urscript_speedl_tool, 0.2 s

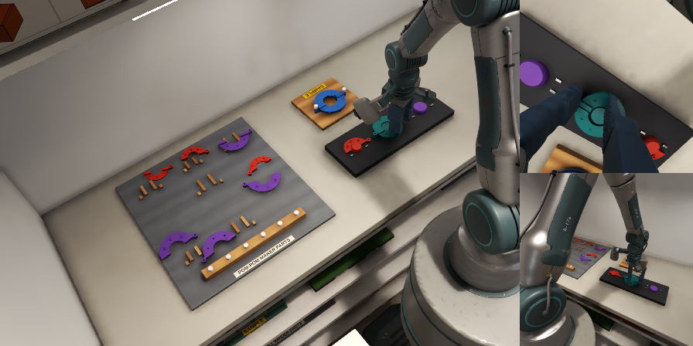R 257 1025 927, 1 100 1, -63 2 -78, 37. Base. Camera 1074, -9 78 61, 99 11 0

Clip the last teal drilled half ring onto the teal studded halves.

speedl(in_tool([0.001, 0.000, 0.027, 0.00, 0.00, 0.00]), a=5)
rq_move(151)
set_base([0.000, 0.000, 0.00])
